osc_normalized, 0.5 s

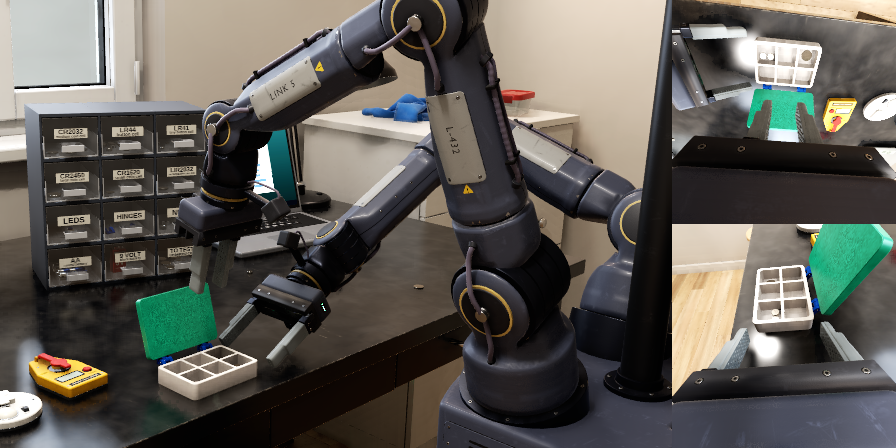R 440 265 25, -1 86 -51, 100 2 1, 90. L 439 345 145, 25 0 -97, -1 100 0, 30. Camera -430 1077 516, 64 -73 -25, -74 -67 4

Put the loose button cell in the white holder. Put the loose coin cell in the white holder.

[0.019, -0.316, 0.281, -0.377, -0.223, 0.263, 0.20, 0.146, -0.167, 0.124, -0.009, -0.080, -0.089, 0.35]
